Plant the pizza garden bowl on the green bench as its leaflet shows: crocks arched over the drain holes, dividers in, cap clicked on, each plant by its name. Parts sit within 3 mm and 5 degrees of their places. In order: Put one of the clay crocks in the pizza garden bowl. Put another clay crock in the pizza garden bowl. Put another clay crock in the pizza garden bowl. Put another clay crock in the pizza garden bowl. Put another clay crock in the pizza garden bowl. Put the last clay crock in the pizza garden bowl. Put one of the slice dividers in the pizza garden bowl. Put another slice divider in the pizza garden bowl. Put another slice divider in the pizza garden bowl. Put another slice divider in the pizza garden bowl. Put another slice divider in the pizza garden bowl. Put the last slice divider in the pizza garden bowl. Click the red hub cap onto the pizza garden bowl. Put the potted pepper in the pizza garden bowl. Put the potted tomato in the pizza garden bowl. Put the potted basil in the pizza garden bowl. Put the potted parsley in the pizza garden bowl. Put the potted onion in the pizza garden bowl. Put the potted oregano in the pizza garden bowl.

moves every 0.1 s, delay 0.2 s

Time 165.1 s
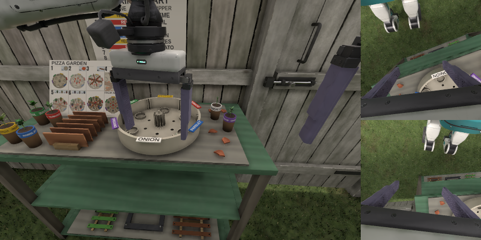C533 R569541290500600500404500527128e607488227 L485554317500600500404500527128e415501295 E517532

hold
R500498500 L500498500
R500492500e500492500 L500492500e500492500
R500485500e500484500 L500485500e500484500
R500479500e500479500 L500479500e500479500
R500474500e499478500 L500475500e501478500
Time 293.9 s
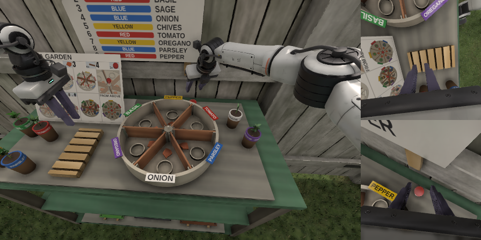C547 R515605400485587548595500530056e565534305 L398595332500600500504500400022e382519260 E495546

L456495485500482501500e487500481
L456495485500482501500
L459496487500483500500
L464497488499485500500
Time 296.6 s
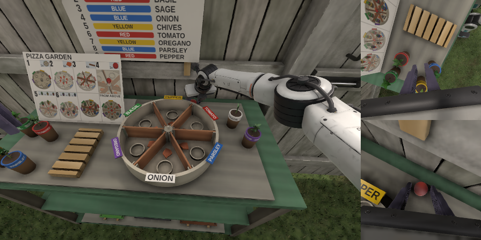C547 R515626400485587548596500529039e559547304 L367592321500600500546500411022e373521247 E495546

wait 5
R500487500
R500472499e508479503
R499460495e513468502
R495455489
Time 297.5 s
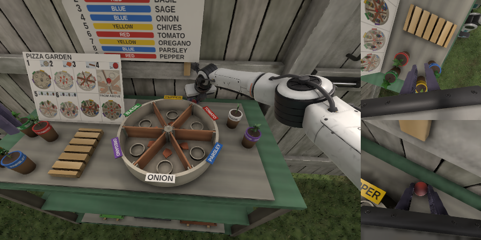C547 R515620400486587548596500529038e561543305 L367592321500600500546500411022e373521247 E495546

R491457480
R486463471
R483471463
R480479457
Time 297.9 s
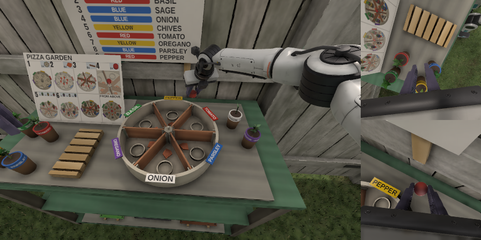C547 R512605393486586548596500529038e569528304 L367593321500600500546500411022e373521247 E495546

R479488454
R478494453
R478497453
R477498453e494483495
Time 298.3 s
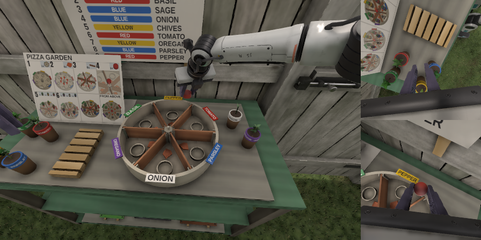C547 R503596372486586548596500529038e574517302 L367593321500600500546500411022e373521247 E495546

R477500453
R478501453
R480502457
R483505464
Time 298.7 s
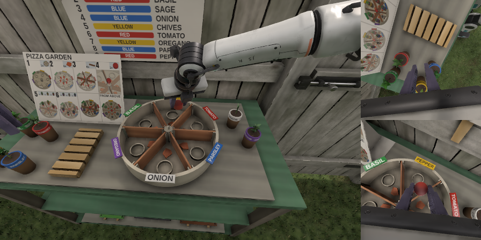C547 R493595351486586548596500529038e571510300 L367592321500600500546500411022e373521247 E495546

R488510475
R493513485
R497509493
hold
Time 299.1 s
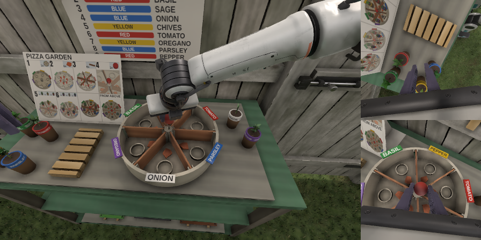C547 R488598340486587548596500529038e566510300 L367592321500600500546500411022e373521247 E495546

hold
hold
R500504500e498499500
R500507500
